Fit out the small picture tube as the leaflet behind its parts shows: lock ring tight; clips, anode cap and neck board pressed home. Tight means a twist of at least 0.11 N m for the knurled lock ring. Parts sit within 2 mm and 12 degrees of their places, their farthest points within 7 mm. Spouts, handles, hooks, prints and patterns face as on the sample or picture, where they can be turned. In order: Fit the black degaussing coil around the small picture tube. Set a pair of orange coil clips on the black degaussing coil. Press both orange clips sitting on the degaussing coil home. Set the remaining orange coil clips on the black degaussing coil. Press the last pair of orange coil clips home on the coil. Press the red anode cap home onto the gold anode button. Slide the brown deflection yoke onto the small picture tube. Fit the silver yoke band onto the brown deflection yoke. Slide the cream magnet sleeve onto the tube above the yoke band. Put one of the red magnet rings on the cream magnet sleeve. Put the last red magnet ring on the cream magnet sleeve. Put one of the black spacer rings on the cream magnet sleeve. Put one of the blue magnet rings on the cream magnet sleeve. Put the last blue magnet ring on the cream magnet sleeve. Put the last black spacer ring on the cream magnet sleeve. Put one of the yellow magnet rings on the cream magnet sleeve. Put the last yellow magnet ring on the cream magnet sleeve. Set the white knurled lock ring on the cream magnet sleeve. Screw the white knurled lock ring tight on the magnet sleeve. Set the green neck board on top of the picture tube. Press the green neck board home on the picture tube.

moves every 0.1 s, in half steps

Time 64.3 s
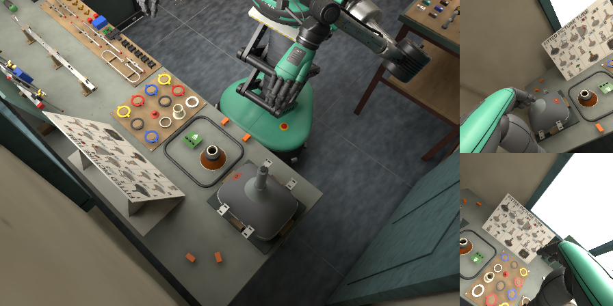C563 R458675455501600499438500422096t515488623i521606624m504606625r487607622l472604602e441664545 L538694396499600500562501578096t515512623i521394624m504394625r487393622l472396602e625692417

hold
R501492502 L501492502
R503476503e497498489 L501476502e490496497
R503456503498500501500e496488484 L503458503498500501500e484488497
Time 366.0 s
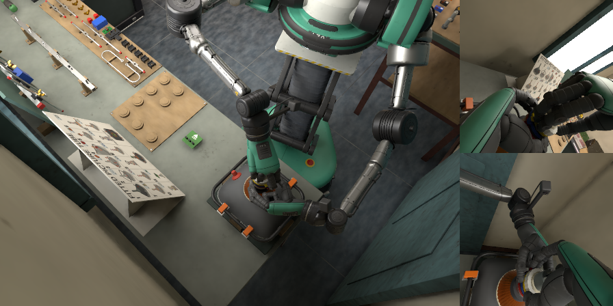C563 R527723346501600502522502403042t514518624i524571626m512577626r490540566l478539560e472670438 L526729343455509589587483546046t514480624i523420626m506419626r490457556l477458550e618717378

R476504495498554506500t501505499i499497499m494495498
R478504498498536506500t501512498i499494499m494491498r500500497l501501498
R490500499t500518496i498488497m498489497l501500497 Lt505485497m500515496
Rt499519496r500500497l501500497 Lt505482497i499510499m500512497
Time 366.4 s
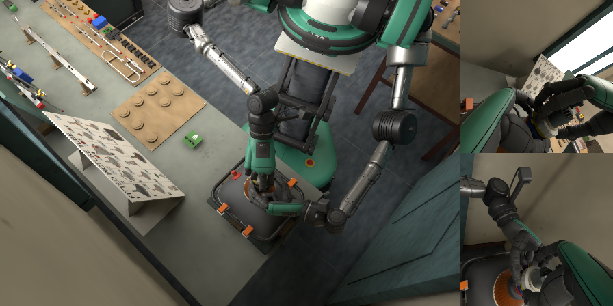C563 R525723345500600501499501400040t517519624i525571625m507576625r490540564l479539559e473669437 L525729342455509589587482546045t517482624i523423625m505422626r490457555l478458550e619717378

Rr500500497l501500497
R489500501499504502500i498489498 Lm500513496
R489500501500512500500t498519496r500500497l500500498
R489502501500522500500r500500497l500500498
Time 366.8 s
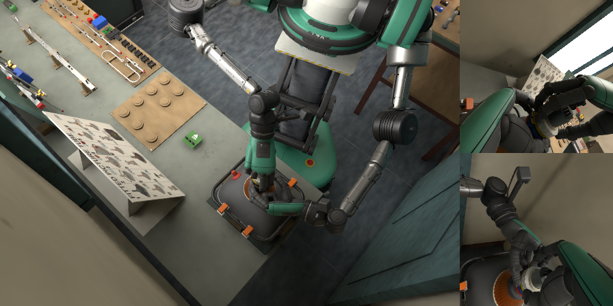C563 R525723345500600501495501400039t517519624i525571626m508576625r491540561l478539555e473668436 L526729342454509588587482547045t516482624i523422626m506422626r490457556l477458550e619718378

R489502501501536502500e517486486 Lt504483497
R489502501501548502500t500517496m498489497r499501497l500501498e521482483
R487502501501546502500
R485504502499538502500i497492498l500501498
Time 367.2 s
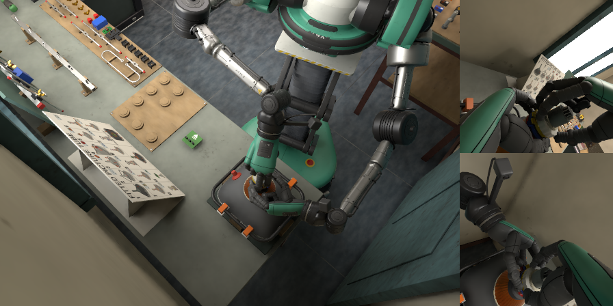C563 R526723344500600501469501405039t516519624i526568625m506579626r491540558l477540552e477666433 L526729342454509588587482547045t516481624i523422626m506422626r490457556l477458550e619717378

R486504504499524502500i497491498r499501499l501501499
Ri497493498l501501499 Lt502484497i500511498
Rr499502499
hold
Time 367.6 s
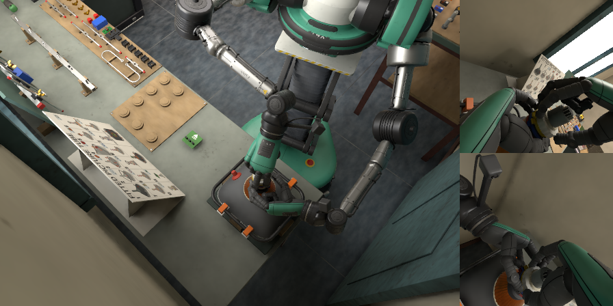C563 R526723344499600500461500408039t516519624i526569625m505578626r490541557l477541552e479666432 L526729342454509588587482547044t516480624i524422626m506422626r490457556l477458550e619717378

Ri497490498
R489504503
Rt499515498i497493499m501490498r500501501l501499501
Rt499505500i497502500m502497499r500499505l502498504
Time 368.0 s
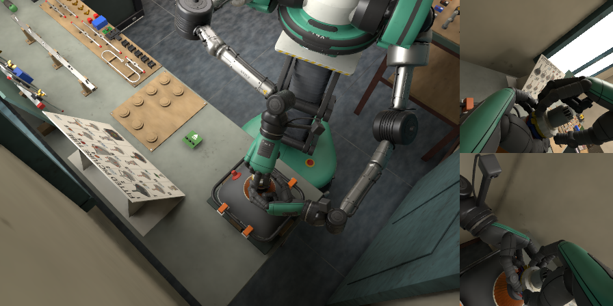C563 R525723344499600500461500408040t517519624i527571626m505578626r490541556l477542551e479666432 L526729342454509588587482547045t516482624i524422626m506422626r490457556l477458550e619717378

Rt498496500i497509500m501503500r500497507l502499505
Rt498494500i497510500m501503500r500498507l501499505
Rr500500506l501499504
Rt499496500m500502500l501499503
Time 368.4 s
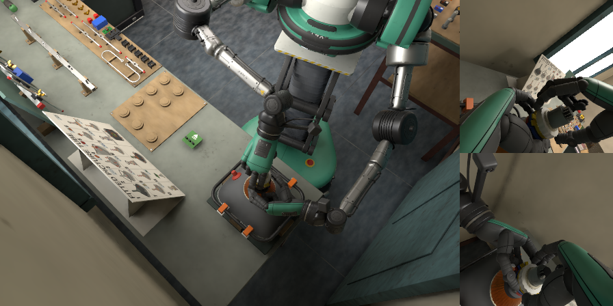C563 R523724345499600501460500409053t515513625i524581626m506581626r490540565l478539558e478666432 L525729342454509588586482547045t516483625i524424625m506423625r490457555l477458550e619717378

Rt500498500 Lt502482497i499508499m500511497
hold
R499500502500510500500
R494500505499520498500
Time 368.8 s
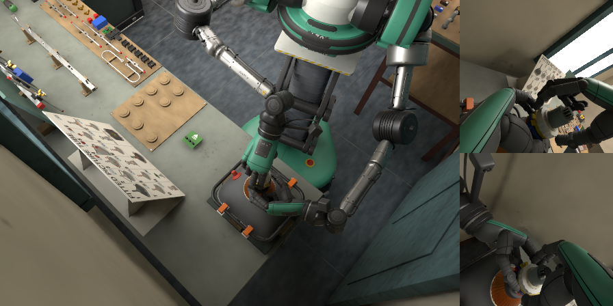C563 R524724345499600501456500410054t515512625i524581626m506582626r490540566l479539559e479666432 L525729342454509588586482547045t515483625i524424625m506423625r490457555l477458550e619717378

R491500508499530498500
R489498509499536498500
R489498509496540499500e513496489
R489500509496540499500e513492491
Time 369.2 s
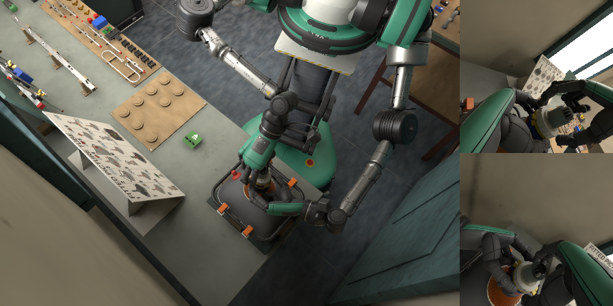C563 R522723347501600499437500422054t515512625i524581626m506582626r490540566l479539559e480666431 L525729342454509588586482547045t515483625i524423625m506423625r490457555l477458550e619718378

R489500509497540497500
R489500509497540497500
R489506509497534497500
R491512508497526497500
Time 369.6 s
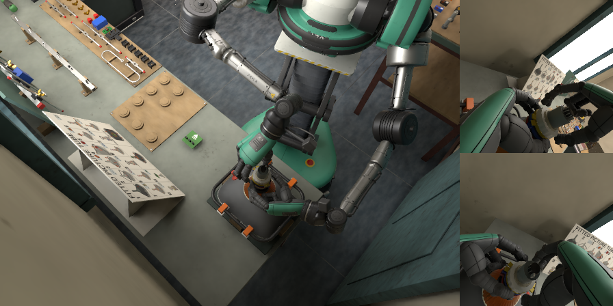C563 R519724348502600495417499444054t515512625i524581626m506582626r490540566l479539559e482666429 L525729342454509588586482547045t515483625i524423625m506423625r490457555l477458550e619718378

R494510505498514499500
hold
R502500501500500500500
R502500501
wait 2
R494498500
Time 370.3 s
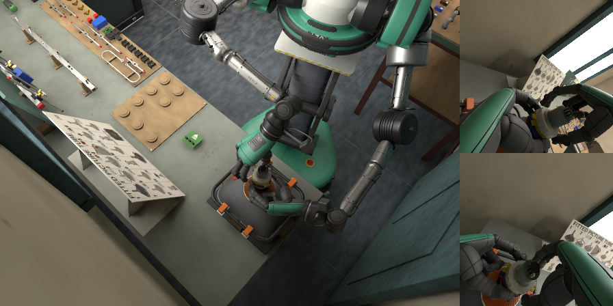C563 R518726349503600495415499448054t515512625i524581626m506582626r490540566l479539559e482667429 L525729342454509588586482547045t515483625i524423625m506423625r490457555l477458550e619718378

R487498501499500502500
R485498500
R487498501
R490498499
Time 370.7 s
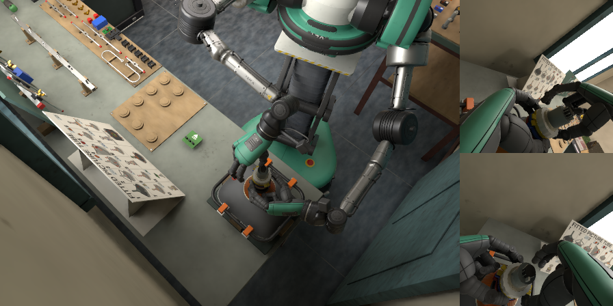C563 R516725349502600494415499447055t515512625i524581626m506582626r490540566l479539559e481667430 L525729342454509588586482547045t515483625i524423625m506423625r490457555l477458550e619718378

R490498499t499501500
R490498499t499503500
R490500499
R492500498t498506500
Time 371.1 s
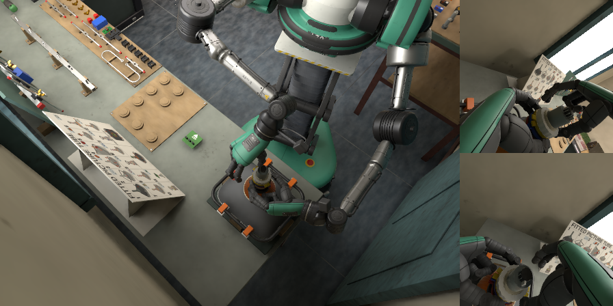C563 R514725348502600494415499447059t516508625i524581626m506582626r490540566l479539559e480667430 L525729342454509588586482547045t516483625i524423625m506423625r490457555l477458550e620718378

Rt498508499
Rt497509499
Rt497511499
R498500501t497511499
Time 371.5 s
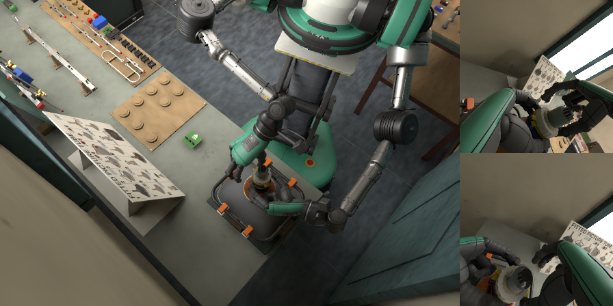C563 R514725348502600495415499447059t516507624i524581626m506582626r490540566l479539559e480667430 L525729342453509588586482548045t516482625i524423625m506423625r490457555l477458550e620718378

R505498504498504499500t497512499
R517498507499508498500t497512500
R526494505502516499500t497511500e529492479
R529490500504526501500
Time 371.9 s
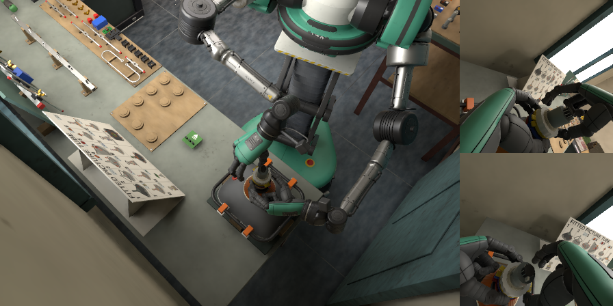C563 R517725349503600494412500453049t513517624i524581626m506582626r490540566l479539559e482667429 L525729342453509588586482548045t516483625i524424625m506423625r490457555l477458550e620718378

R528488496506532502500
R525494493506534502500t502496500
R520496489504534501500t504494501
R517498486504534501500t505494501 Lt501482496
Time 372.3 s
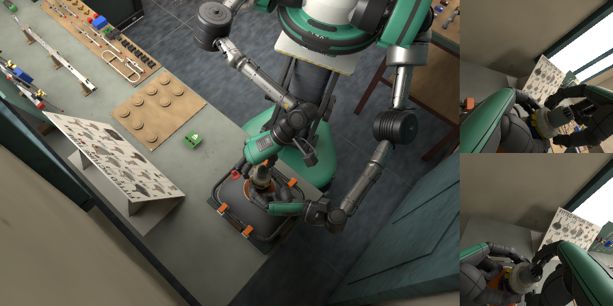C563 R522723348500600497403500475050t512516624i524581626m506582626r490540566l479539559e493667422 L525729342454509588586482547045t516483625i524424625m506423625r490457555l477458550e619718378

R513498485504534501500t504496500
R508500486502532501500t504497500
R504502487502526501500t503499500
R503502490502520501500
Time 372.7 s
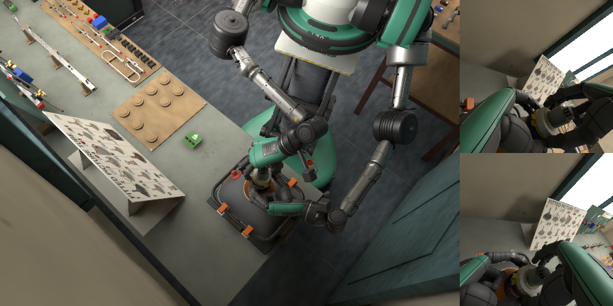C563 R523723346500600499400500494055t514511624i524581626m506582626r490540567l478539559e502669418 L525729342454509588586482547044t514482624i524424625m506422625r490457555l477458550e619718378

R502502494500512500500t503500500
hold
Rt503499500 Lt505483497m500513497
hold
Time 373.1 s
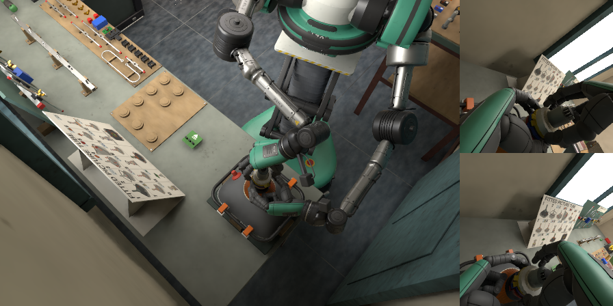C563 R523723345500600500400500502053t513513624i524581626m506582626r490540567l478539559e504670417 L526729342454509588586482547044t514482624i524425625m507422625r490457556l477458550e619718378

Rt503499501
R502502499499498502500t503502501i500497500m500497500
R502500501499494502500t502505501i500495500m500494500
R502502501499492502500t502500500
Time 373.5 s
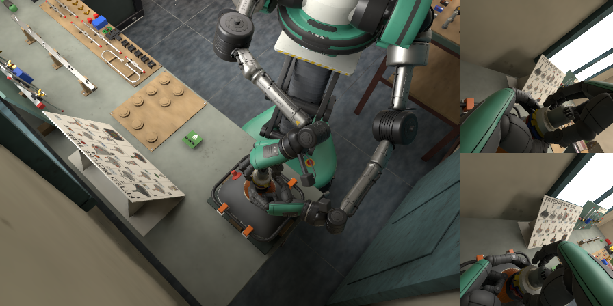C563 R524723345500600500400500500049t514515625i524579626m506579626r490540567l478539559e504669417 L526729342454509588586482547044t514482624i524425625m507422625r490457556l477458550e619718378

R500502500501490502500i500494500m500494500
R500502500501488502500t501500500i500498500m500499500
R502500501499490502500t501508499i499496499m500497499r500500498l501500499
R502500501499492502500t500516498i499494499m500494498r500500497l501500497
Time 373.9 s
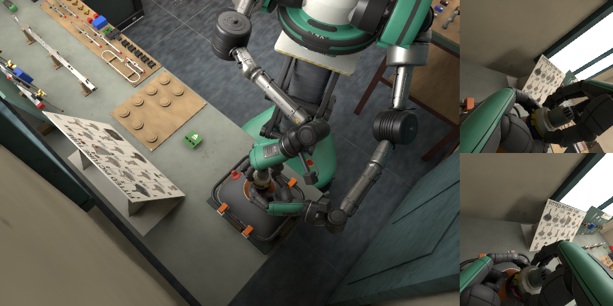C563 R524723344499600500400499494046t515515624i524575626m506576626r490540567l478539559e503669417 L525729342454509588586482547043t515482624i524425625m507422625r490457556l477458550e619718378

R500500500499484502500t500520496i499492498m500491497e488490505
R500500500500474500500i499491498r500500497l501501497
R499500502500460500500t500519496i499490498m500490497r499500497
R499502502502448501500t500520496l501501498
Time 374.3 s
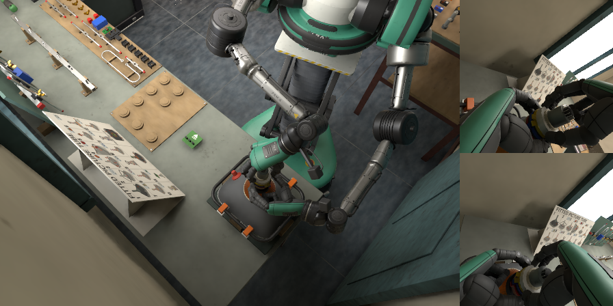C563 R524723344499600500403499477041t518517624i523573625m506575625r491540563l478540556e499667419 L526729342454509588586482547043t515482624i524425625m507422625r490457556l477458550e619718378

R499502502501436502500r500500497l501501498e447488526
R499502502502430501500l500501498
R499504502502426501500r500500497l500501498 Lt504481496i499506499
R499504504500426500500r499500497l500501498e441496537
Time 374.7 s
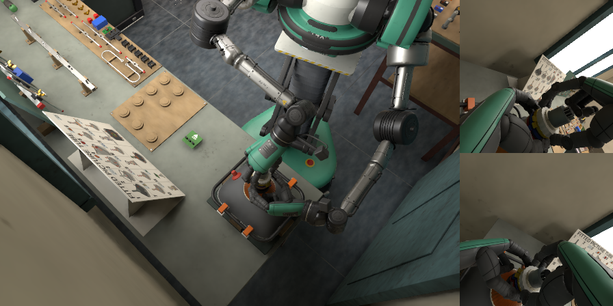C563 R524723344498600500423499436043t520517624i523574625m505575625r491540560l477541553e488665425 L526729342453509588586482548044t515483624i523425625m507423625r490457556l477458550e620718378

R499504504500426500500t495503500i500498500m501499500r499500507l502498506
R499504504502426501500t495504500i500499500m501500500
R499504504502426501500t496511499i500496500m501496500r500501505l502499505
R497504503500428500500t497519497i499492499m500492499r500501498l501501498e459510534 Lm499512497
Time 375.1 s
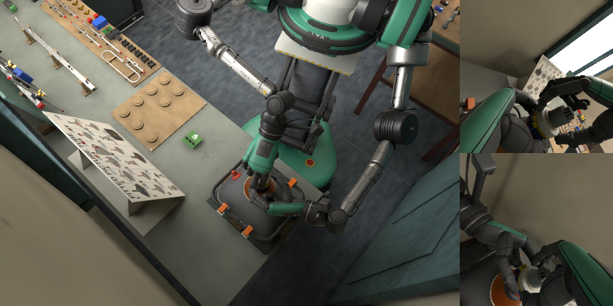C563 R524723344498600500465500406044t519516625i524575625m506576625r490540566l478539559e478666433 L526729342453509588586482548044t515482624i523424625m507423625r490457556l477458550e620718378

R498504501500440500500t497522496i499490498m500491498r500500497
R498502501500456500500r500500497 Lt505482497
R496502501500476500500r500500497l501501498
R496502501l501501498
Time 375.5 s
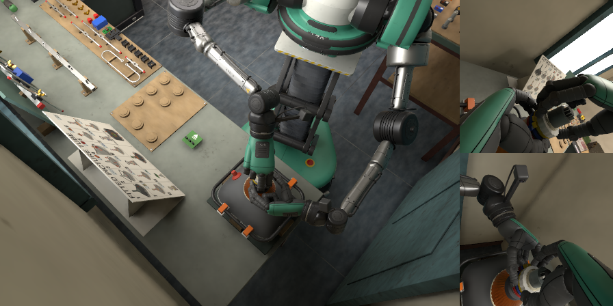C563 R524723344498600500496500400043t519516625i524574625m506575625r490540562l478540556e473668437 L526729342453509588586482548045t515482624i523423625m507423625r490457556l477458550e620718378

R496502501500498500500m500491498r500500497l501501498
Rt499519496i499493499r500500497l500501498 Lt502485497i499510499
Rt499517496i499494499m500492498l500501498
Rt500518496i499493499r499501498l500501498
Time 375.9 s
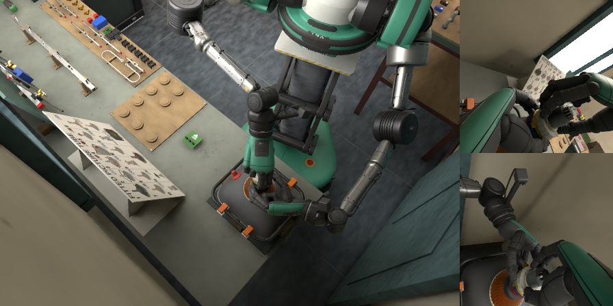C563 R524722345498600499498499400033t516523624i524569624m506572624r491540558l478541553e473667437 L525729342453509588586482547042t515480624i523423626m507423625r490457556l477458550e619718378

hold
Rl501500499
Rt501515497i499494499m499493499r500501499l501500499
Rt501511498i499496500m500494500r500501499
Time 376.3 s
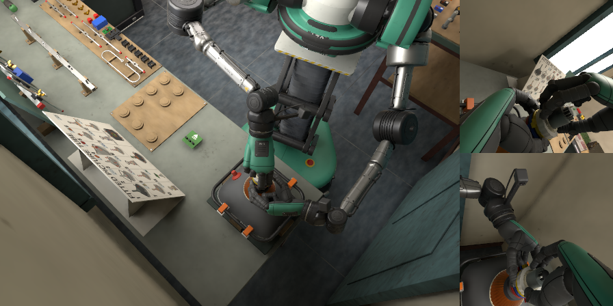C563 R524722344499600499498499400032t515523624i524568625m507572624r490541557l478542552e473667437 L525729342454509588586482547042t515480624i523423626m507423625r490457556l477458550e619718378

Rt501508499i499498500m500495500
Rt500507499m500496500r500502500
Rt500506499r500501501l501499501
Rt500504499i500499500m500497499r500500502l501499502
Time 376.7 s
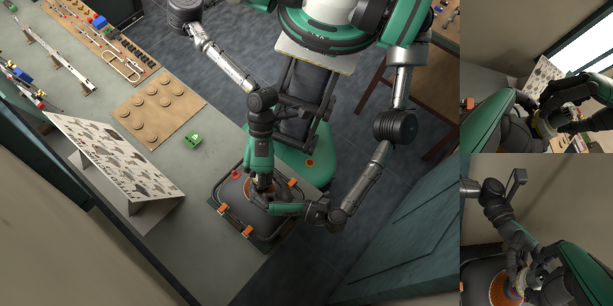C563 R524722344498600499498499400032t515522624i524568625m506571625r490542557l478541552e473667437 L525729342454509588586482547042t515480624i523423626m507423625r490457555l478458550e619718378

Ri500501500m500498499l501499502
R498508501t500499500i500505501m500503500r500500503l501498502
Rt500492500i500511500m500508500r500499504l501497503
R499506502t500489500i500514500m500511500l500499505
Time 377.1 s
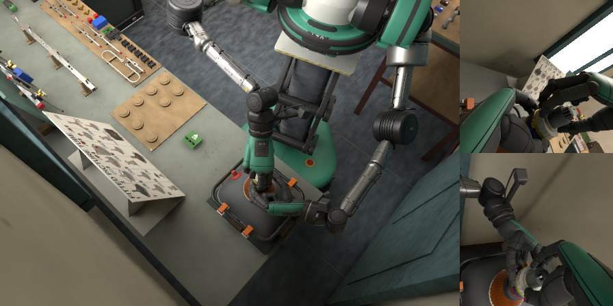C563 R524722344498600499498499400038t515521624i524573625m506576625r490541561l479539555e473667437 L525729342454509588586482547044t515481624i523423626m507423625r490457555l478458550e619718378

Rt500487500i500514500r500498504
R499504502t500487500i500507500r500498503
R499504502498500499500t500488500i500502500r500499503l500500502
R501500502488496499500t500496500
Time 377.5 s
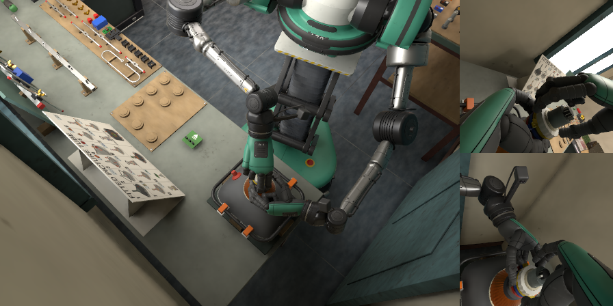C563 R524722344499600499498499400060t515508624i524583625m507582625r490539565l478539559e473668437 L525729342454509588586482547045t515482624i523423626m507423625r490457555l478458550e620718378

R501500504482490499500t500501500i500499500
R500504506484480499500t500503500r500501501
R499508504488472499500
R500506500494468498500e487506515
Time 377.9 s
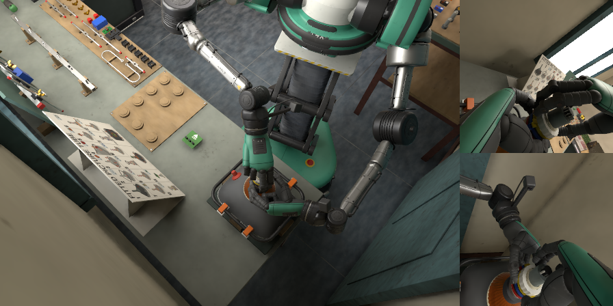C563 R524724345501599488513488402057t515510624i524583625m506583625r490540566l478539559e469670441 L525729342454509588586482547045t515482624i523423626m507423625r490457555l478458550e620718378

R501502498498468499500
R501498498500468500500
R500500500500466500500
R498498499500466500500t500501500
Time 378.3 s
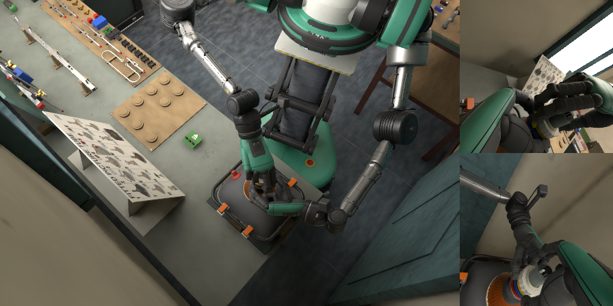C563 R524724344503599489536488407057t515510624i524582625m506583625r490540566l478539559e467671443 L525729342454509588586482547045t516483624i523423626m507423625r490457555l478458550e619718378

R500500500500468500500t500501501
R500500500500468500500 Lt502482496i500509498m499511497
R500500500500470500500t499501501
R500500500500474500500
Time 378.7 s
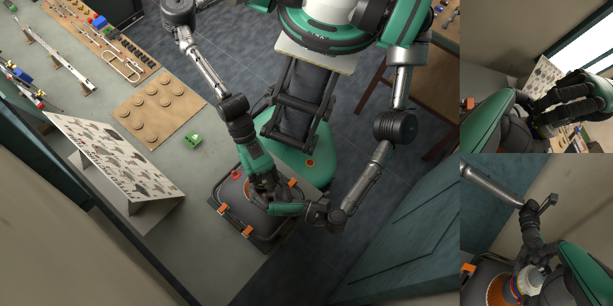C563 R524724344506599490555489417056t516511625i524582625m506583625r490540566l478539559e467675443 L525729342454509588586482547045t516482624i524423625m506423625r490457555l478458550e619718378

R500500500500480500500
hold
hold
hold
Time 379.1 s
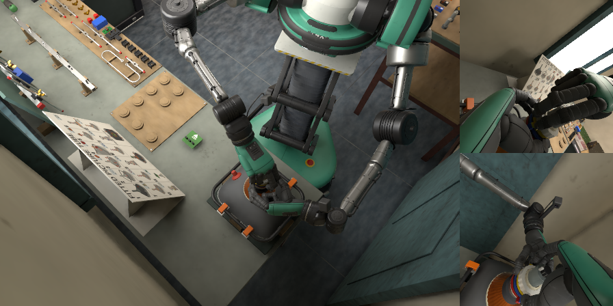C563 R524724344507599491561489421056t516511625i524582625m506583625r490540566l478539559e468677442 L525729342454509588586482547045t516482624i524423625m506423625r490457555l478458550e619718378

R500500500503508503500t498501499
R502500501507518504500e506474495
R502500501511528505500t497500499
R502498499512530508500
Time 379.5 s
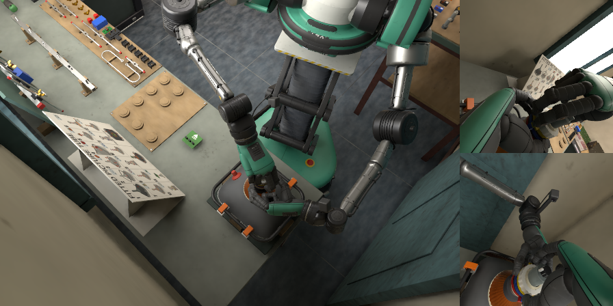C563 R524724345503600496549495413055t514512624i524582625m506583625r490540566l478539559e469672441 L525729342454509588586482547045t516482624i524423625m506423625r490457555l478458550e619717378

R502498499510528507500t500499500
R502496499509522505500
Rt501499500
hold
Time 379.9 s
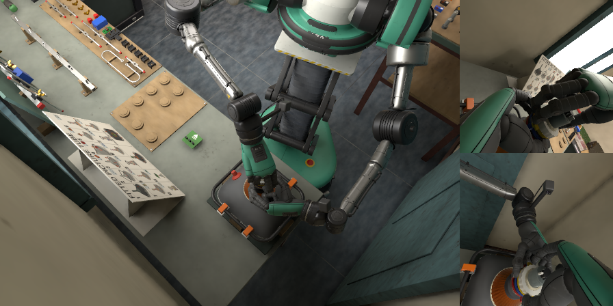C563 R524724344500600501538501407056t514511624i524582625m506583625r490540566l478539559e471669439 L525729342454509588586482547045t516482624i524423625m506423625r490457555l478458550e619717378

hold
hold
hold
hold
Lt501482497
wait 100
Lt501482497i498509499m501511497
hold
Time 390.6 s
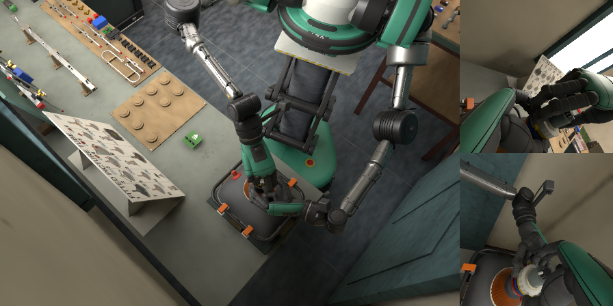C563 R524724345500600501538501407056t514511624i524582625m506583625r490540566l478539559e471669439 L525729342454509588586482547044t515482624i523423625m507423625r490457555l478458550e619717378

hold
hold
hold
hold
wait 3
